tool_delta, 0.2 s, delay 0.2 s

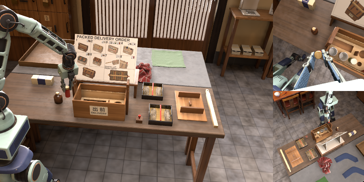R -363 910 1299, -18 95 25, 81 0 59, 28. Base. Camera 1931, 3 58 82, 100 -5 0

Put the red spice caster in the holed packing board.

R462585483492500527472
